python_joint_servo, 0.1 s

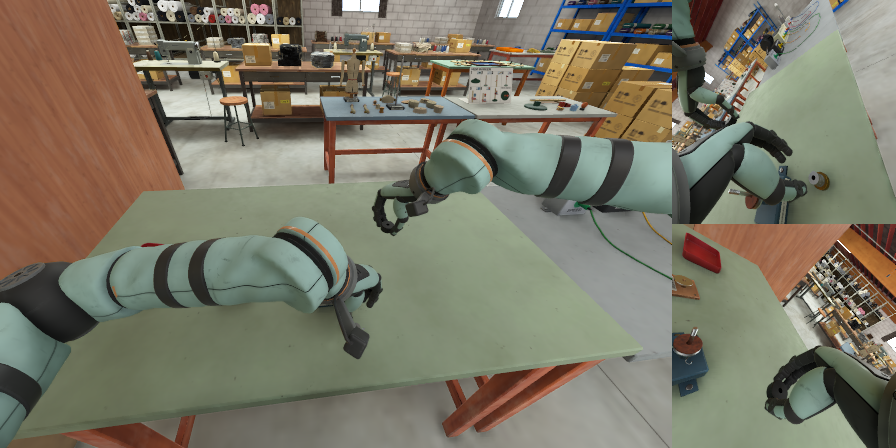R joints 107 76 -84 112 -115 64 -156, 555 -168 134, 0 0 -100, 91 42 0, 19, tips 13 24 104, 20 55 105, 5 55 105. L joints 88 30 -59 117 86 -97 81, 416 -86 82, 0 0 -100, -64 77 0, 34, tips 13 -15 105, 20 -62 105, 6 -62 105. Torso joints 177. Base. Camera 197 -13 444, 76 -11 -64, -13 -99 3
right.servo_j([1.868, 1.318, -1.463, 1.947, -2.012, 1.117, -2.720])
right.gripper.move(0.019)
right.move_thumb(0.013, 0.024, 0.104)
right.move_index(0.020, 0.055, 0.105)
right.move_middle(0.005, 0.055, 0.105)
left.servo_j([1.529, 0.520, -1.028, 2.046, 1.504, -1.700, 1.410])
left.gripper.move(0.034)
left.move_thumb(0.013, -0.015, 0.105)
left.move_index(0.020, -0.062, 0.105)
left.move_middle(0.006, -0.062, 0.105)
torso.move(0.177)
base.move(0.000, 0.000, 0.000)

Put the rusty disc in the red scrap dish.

right.servo_j([1.869, 1.317, -1.462, 1.946, -2.011, 1.119, -2.721])
right.gripper.move(0.004)
right.move_thumb(0.014, 0.035, 0.101)
right.move_index(0.019, 0.050, 0.104)
right.move_middle(0.005, 0.050, 0.103)
left.servo_j([1.600, 0.557, -0.955, 1.991, 1.633, -1.722, 1.355])
left.gripper.move(0.041)
left.move_thumb(0.013, -0.013, 0.104)
left.move_index(0.020, -0.066, 0.105)
left.move_middle(0.005, -0.066, 0.105)
